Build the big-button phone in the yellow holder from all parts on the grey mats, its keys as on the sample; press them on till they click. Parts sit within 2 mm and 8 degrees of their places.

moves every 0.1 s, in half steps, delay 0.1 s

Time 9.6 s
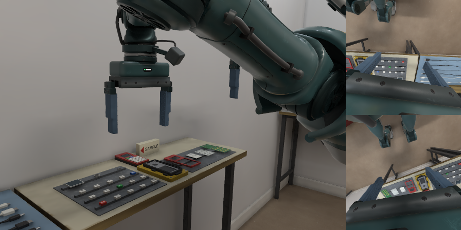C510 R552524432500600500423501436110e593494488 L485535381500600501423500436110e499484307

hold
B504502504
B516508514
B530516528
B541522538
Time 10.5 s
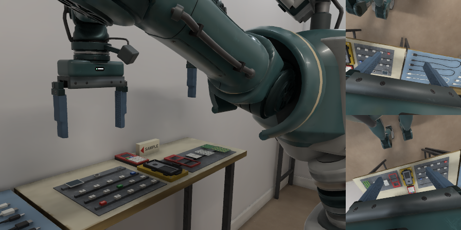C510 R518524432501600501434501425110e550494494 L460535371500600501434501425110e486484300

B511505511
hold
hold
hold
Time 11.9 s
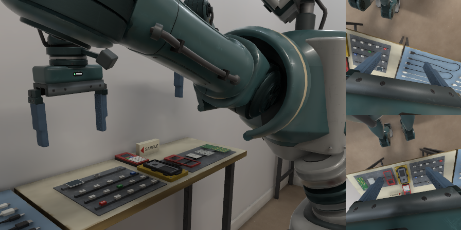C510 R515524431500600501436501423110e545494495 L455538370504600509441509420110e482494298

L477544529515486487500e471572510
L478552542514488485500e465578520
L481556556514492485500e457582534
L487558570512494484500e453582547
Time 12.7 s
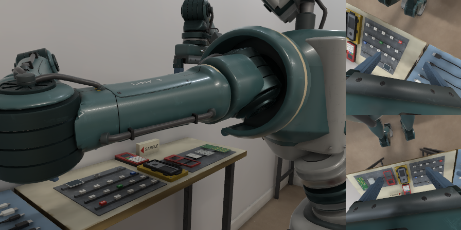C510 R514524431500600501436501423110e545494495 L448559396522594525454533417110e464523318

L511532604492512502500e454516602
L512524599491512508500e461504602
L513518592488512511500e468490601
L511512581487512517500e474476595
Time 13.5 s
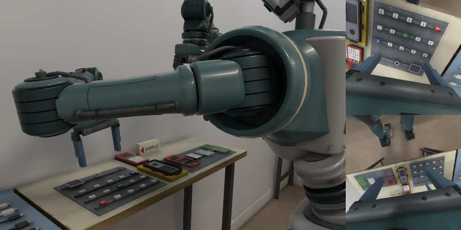C510 R515524431500600501436501423110e545494495 L451567434507600504437508423110e452518357

L496496525494504513500e499480535
L497498515496502509500e500488521
L499498507
hold
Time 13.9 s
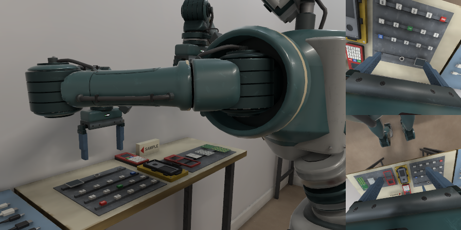C510 R515524431500600501436501423110e545494495 L451566437500600501436500423110e452515362

hold
hold
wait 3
R502516520500500500460e521492520 L494520506500500500460
R506534543500500500460e543484540 L485540513500500500460
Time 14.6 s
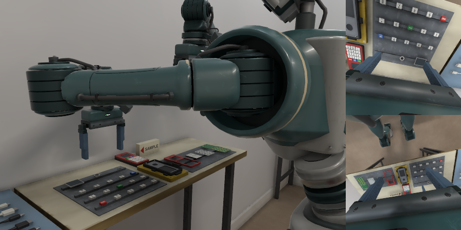C510 R515524432500600501436501423109e546493496 L451567438500600501436501423110e452515363

R510548563500500500460e562480552 L476558518500500500460
R512556574500500500468e568492556 L474562519501500502460
R512562578e567518557 L480554514501500502460
R513564580 L487538510500500500460
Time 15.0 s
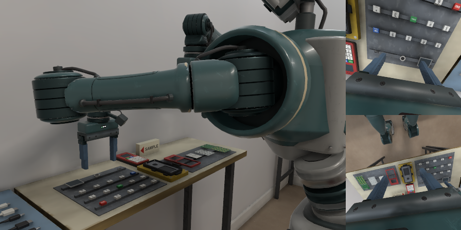C510 R517537447501600500436501423069e560493508 L445580442500600501436501423074e453520367

R513564580 L494520506500500500460
R513564580 L498506501500500500462
R513564580 L500500500
R513564580
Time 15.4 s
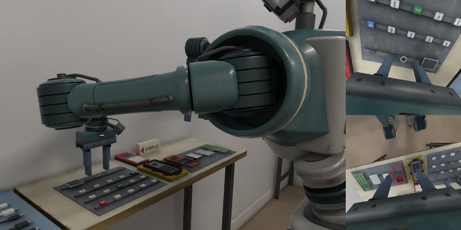C510 R520549462501600500436501423064e573503517 L445582442500600501436501423043e453522368

R511564581
R512564583
R513562580501500502500
R513562580
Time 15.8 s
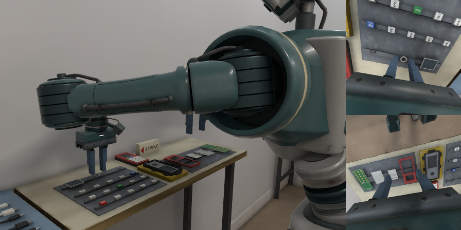C510 R522563480501600500436501423064e586511521 L445582442500600501436501423027e453522368

R512560578
R511558572
R509546557
R508532542
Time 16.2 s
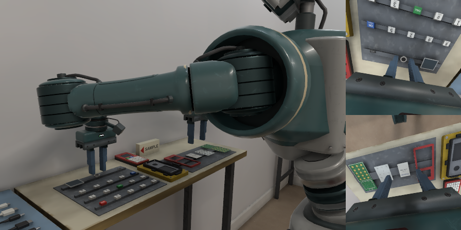C510 R525576496500600500436500423064e595516522 L445582442500600501436501423027e453522368

R505516520
R501504506
hold
hold
hold
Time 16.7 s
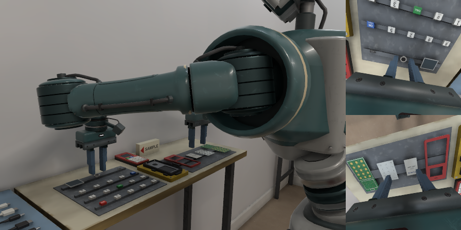C510 R526578499500600500436500423064e597517522 L445582442500600501436501423027e453522368

L498512501
L498524501
L497520499
hold
hold
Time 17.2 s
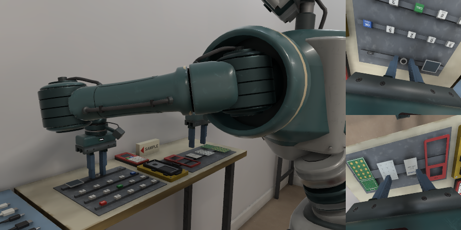C510 R526578499500600500436500423064e597517522 L444586442500600501436501423027e453523368

hold
L500500500501500502487
hold
hold
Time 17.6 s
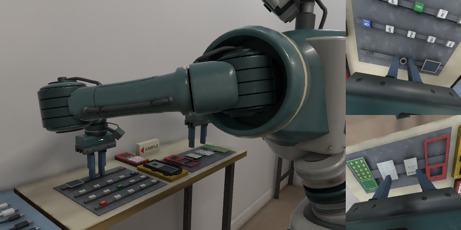C510 R526578499500600500436500423064e597517522 L444585442499600501436501423017e453523368

hold
L505488504
L514468508
L537464520
L566480536
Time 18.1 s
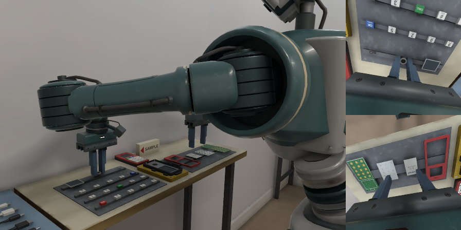C510 R526578499500600500436500423064e597517522 L446581443499600501436501423017e453521369

L587494547e510500550
L593500551e513498555
L593500551
L593500551
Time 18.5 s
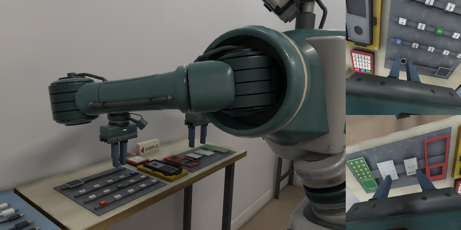C510 R526578499500600500436500423064e597517522 L464580453499600501436500423017e456522380

L590500550
L586500546
L568504535
L542512522
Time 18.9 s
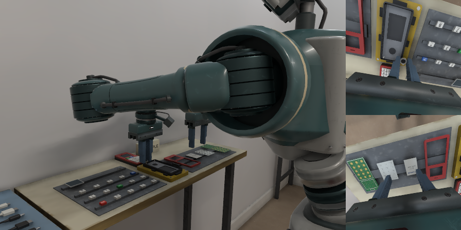C510 R526578499500600500436500423064e597517522 L483580463499600501436500423017e461523393

L519514510
hold
hold
hold
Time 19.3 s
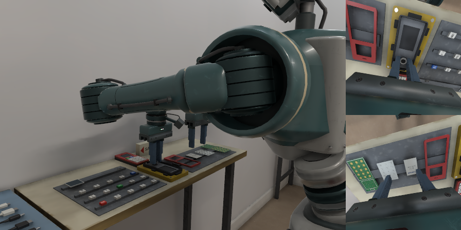C510 R526578499500600500436500423064e597517522 L487582465499600501436500423017e462525394

hold
L498506501
L497510502e500500500
L498512501e500500500
L500508500e501500502
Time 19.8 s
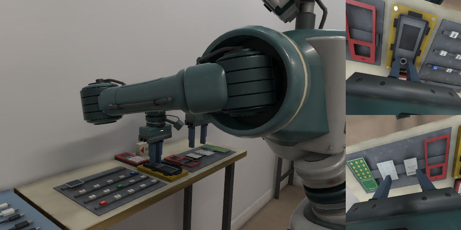C510 R526578499500600500436500423064e597517522 L486584466499600501436500423017e462525394

L500506500
hold
hold
L500502500499500498506
hold
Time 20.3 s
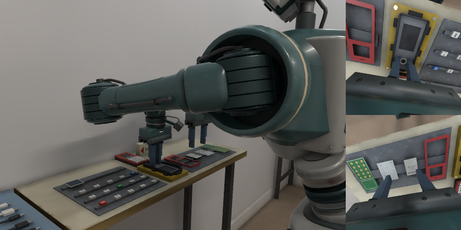C510 R526578499500600500436500423064e597516522 L486584466499600501436500423017e463525395

hold
hold
R497500499500506500500 L499496498
R497502499500514500500 L499486498
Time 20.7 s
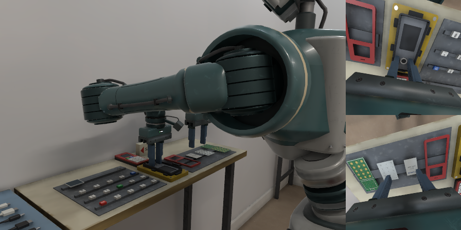C510 R526578499500600500435500424064e596517522 L486584466500600500436500423023e463525395

R498502497500524500500 L493480488
R498502497500530500500 L482484469
R497502495500534500500 L469488446
R495502496500536500500 L461488428
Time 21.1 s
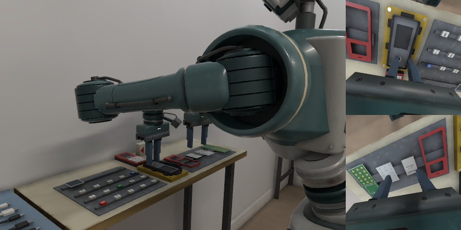C510 R525579498500600500420500439064e596517522 L483581459500600501436500423023e459523388

R495502496500538500500 L457488416e467486413
R496502498500538500500 L455488413
R498502497500536500500 L454488411
R498502497500536500500 L454486411
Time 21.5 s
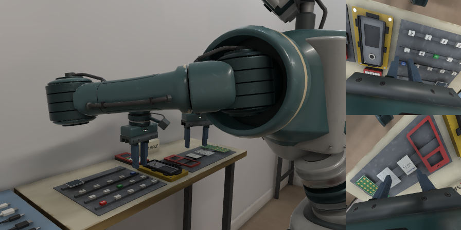C510 R524579497500600500406500467064e595518522 L472578438500600501436501423023e453521368

R497502495500536500500 L453488414
R496504498500538500500 L456488419
R496504498500538500500 L462490429
R496502498500536500500 L472492447
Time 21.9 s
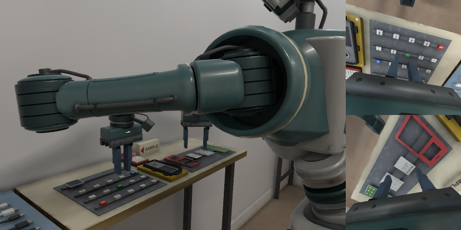C510 R523580497501600500400501491064e594519522 L465575424500600501436501423023e452519349

R495502496500536500500 L484496468
R495502496500536500500 L495498487e501492486
R498502497500536500500 L498500497e499490498
R498502497500536500500 Le499494503
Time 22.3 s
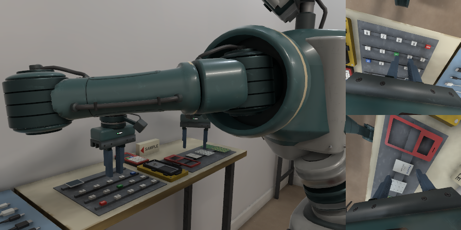C510 R523580496501600500402501521064e593520522 L462575419500600501436501423023e453517345

R498504497498538501500
R495502496501538502500 L500500500501500502500
R496504498500536500500
R495502496500536500500
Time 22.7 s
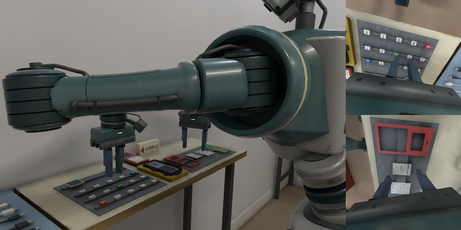C510 R522581495500600500410500544064e592521521 L462575419499600501436501423023e453517344

R498502497500534500500
R498502497500530500500
R499508498500524500500
R497516499
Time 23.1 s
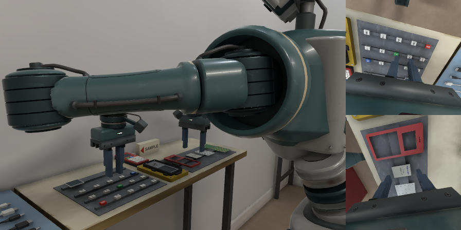C510 R522582495501600500422500563064e591522521 L462575419500600501436501423023e453517344

R499518498
R499510498500500500500
hold
hold
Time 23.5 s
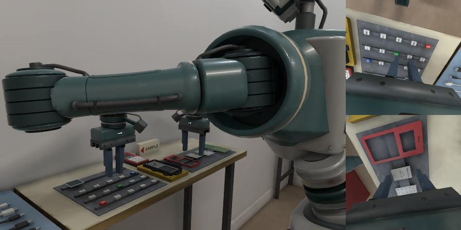C510 R521584494501600500423500564064e591523521 L462575419500600501436501423023e453517344

hold
hold
R503500501
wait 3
R502512496
R503522494
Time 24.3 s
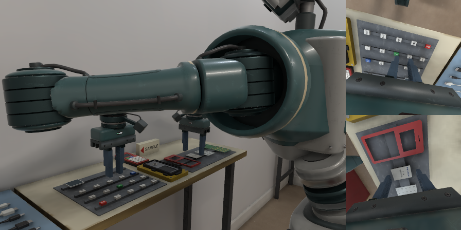C510 R522584494501600501423500564064e591523521 L462575419500600501436501423023e453517344

R504518495
hold
hold
hold
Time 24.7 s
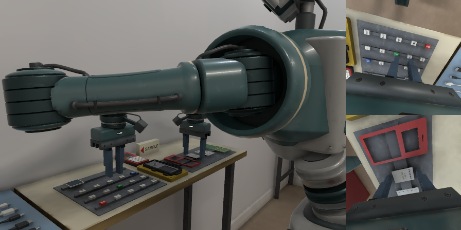C510 R522587494501600501423500564064e591524521 L462575419500600501436501423023e453517344

R500500500500500500484
hold
hold
hold
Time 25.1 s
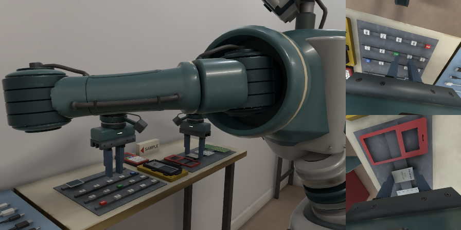C510 R522587494501600501423500564051e591524521 L462575419500600501436501423023e453517344

R498488497
R493466492500500500496
R480462472
R463476443
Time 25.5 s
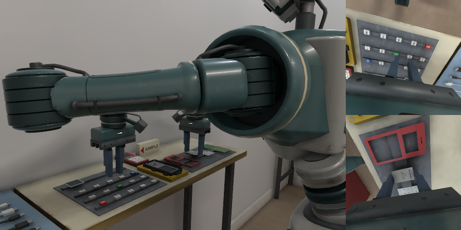C510 R520582491500600501423500564051e589523521 L463575419500600501436501423023e453517344

R451492422e423498482
R445496416498500501500
R445498416
R445500416
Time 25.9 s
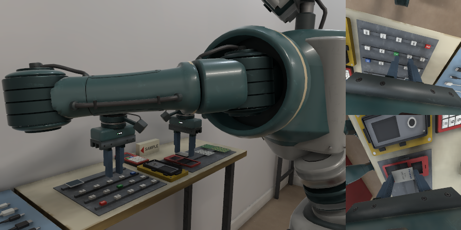C510 R510581474501600500423500564051e572523515 L462575419500600501436501423023e453517344

R447500419
R453500425
R463504443
R478512464
